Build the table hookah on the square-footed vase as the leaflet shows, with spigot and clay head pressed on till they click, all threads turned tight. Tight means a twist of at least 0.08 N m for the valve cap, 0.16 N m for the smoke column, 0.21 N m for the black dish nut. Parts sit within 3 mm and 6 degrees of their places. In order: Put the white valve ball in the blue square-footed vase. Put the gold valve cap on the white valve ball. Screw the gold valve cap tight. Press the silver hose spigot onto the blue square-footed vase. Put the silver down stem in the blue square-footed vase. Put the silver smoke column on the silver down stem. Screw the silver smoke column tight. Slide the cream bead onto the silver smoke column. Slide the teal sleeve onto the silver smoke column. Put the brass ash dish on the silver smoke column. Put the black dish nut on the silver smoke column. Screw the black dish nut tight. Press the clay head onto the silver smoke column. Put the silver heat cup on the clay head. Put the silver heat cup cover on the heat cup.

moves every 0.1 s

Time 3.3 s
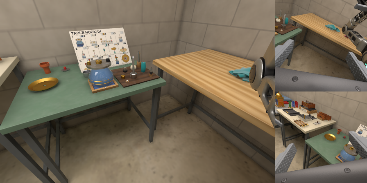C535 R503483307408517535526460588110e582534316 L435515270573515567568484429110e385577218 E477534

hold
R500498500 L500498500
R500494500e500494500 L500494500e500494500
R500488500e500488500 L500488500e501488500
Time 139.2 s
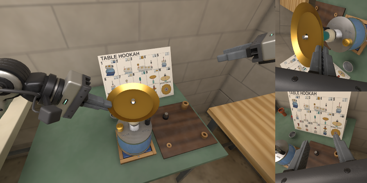C543 R568548345442557558571500571050e617559256 L478570307573565523438576481002e391577259 E500543

hold
L500500500500500500511
hold
hold
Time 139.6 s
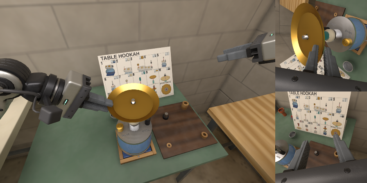C543 R568548345442557558571500571050e617559256 L478570307572565523438576481013e391577259 E500543

hold
hold
hold
R495511500499494494500 L492493498
R489523500499488489500 L484486496499499500500
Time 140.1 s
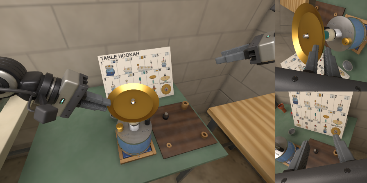C543 R567552345442561554566497575050e617559257 L475568307572565524438576481013e390576259 E500543

R482533500498484486500 L480484497495493498500
R479541500497481483500 L480486500490487496500
R476545500497480483500 L478488505486481494500
R474547501497481483503 L476490510484478493500e492495490
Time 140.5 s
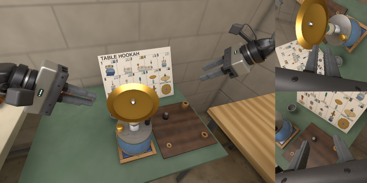C543 R558569345446576535541487590052e612561265 L466562307571564529450575456013e385572255 E500543

R474548501498482483500 L475494513483477491500
R475548501498482484500 L475497514483477491500
R476548501497482484500 L475500513483477490500
R477547502497482484500 L475502511484476490500
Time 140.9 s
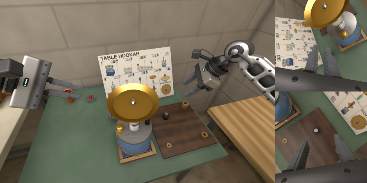C543 R547590345459589519512485598053e603565274 L455561313569563537481564426013e382571249 E500543

R477547502498482484500 L476504508484477490500
R479548501498482484500 L477505505485477489500
R481547501498482484500e470510517 L477507502485477488500
R484546501498482484500 L477507499485477487500e504512477
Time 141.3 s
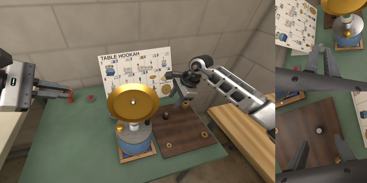C543 R538611346477597506481489598053e591568282 L445563315565561546519545413013e381572240 E500543

R488542501498483485500 L477507495485478487500e507514476
R493536501498484486500 L477506492485478487500e508514475
R496528500498486488500 L475505491486478486500
R499521500499489490500 L475504491486478486500
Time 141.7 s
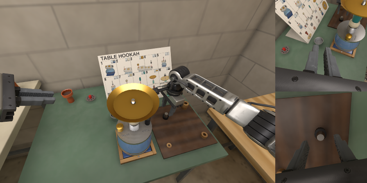C543 R535625346496600500458499591053e581570288 L434566311561559554554519418013e385578230 E500543

R500512500500494494500 L476503493488480486500
L479501495490484488500
R500500500 L487500497494491493500
L495500499
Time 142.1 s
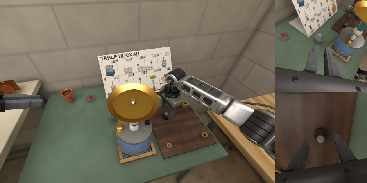C543 R536627346500600500455500589053e579570289 L427566309558557558571500429013e388582223 E500543

hold
hold
R501510499
R502520499
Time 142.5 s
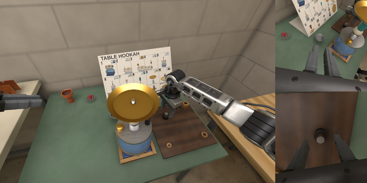C543 R536629346500600500455500589053e579570288 L427566310558557558571500429013e388581223 E500543

R501523499
R500519500
R500515500
R501511500
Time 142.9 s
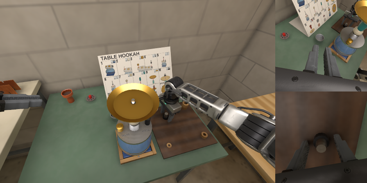C543 R536638346500600500455500589053e577573287 L427566310558557558571500429013e388581223 E500543

R500505500
hold
hold
R500500500500500500460
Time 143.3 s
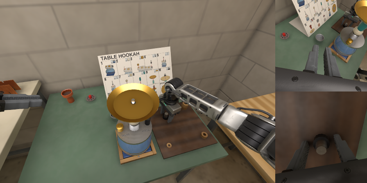C543 R536638346500600500455500589053e576573287 L427566310558557558571500429013e388581223 E500543

R500500500500500500460
R500500500500500500462
hold
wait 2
R506491504
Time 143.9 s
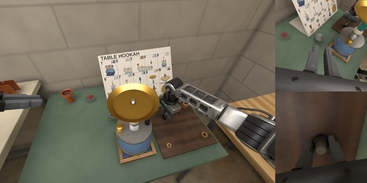C543 R536638346500600500455500589031e576573287 L427566310558557558571500429013e388581223 E500543

R510481507
R507466506
R500456503
R493449501 L500500500
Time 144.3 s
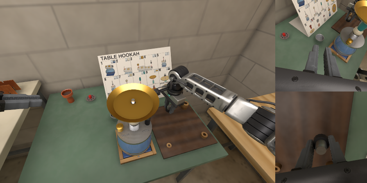C543 R538623348500600501455499589031e580568289 L427566310558557558570500429013e388581223 E500543

R489447498
R486447495499498500500e497485509
R484448494499496500500e495484510
R482449493500495500500e497474513
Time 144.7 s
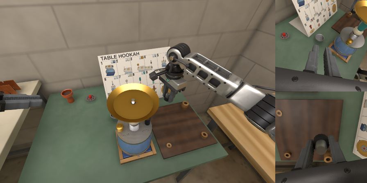C543 R532600346500600500452500588031e580561293 L427566310558557558571500429013e388581223 E500543

R480450491500495500500e500464514
R479451488500494500500e499458514
R478452486499494500500e497457512
R475454484499494500500e494455510
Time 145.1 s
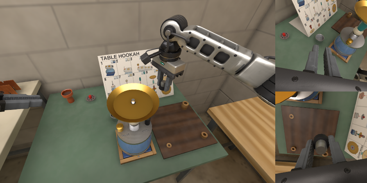C543 R522579341500600500445500583031e579544299 L427566310558557558571500429013e388581223 E500543

R473456482499493500500e491454508
R471459479500492500500e489454505 Le500500501
R469464475500492500500e486458503
R467473470500491501500e485463501
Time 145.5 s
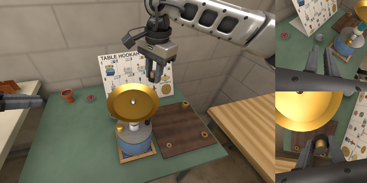C543 R509562331500600500435500576031e574525301 L427566310558557558571500429013e388582223 E500543

R468482468500490501500e483473501
R473495469499490500500e484488502
R478505473499490500500
R485511480500490500500
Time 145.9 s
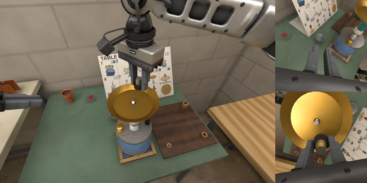C543 R499561319500600500424500565031e568518302 L427566310558557558571500429013e388582223 E500543

R491512487500490501500
R496508494
R499503498500498500500
hold
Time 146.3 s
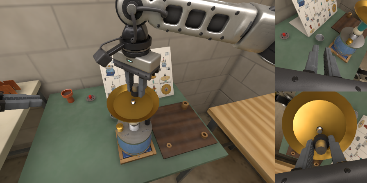C543 R497564316500600500420500560031e567520303 L427566310558557558571500429013e388582223 E500543

hold
R500500500
R499502499
R498503497
R497504497
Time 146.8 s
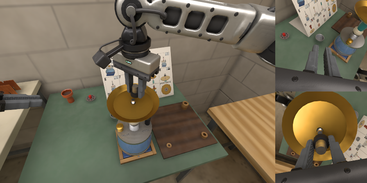C543 R497565315500600500420500560031e567520303 L427566310558557558571500429013e388582223 E500543

R497504497
R498504497
R498504496
R497504496
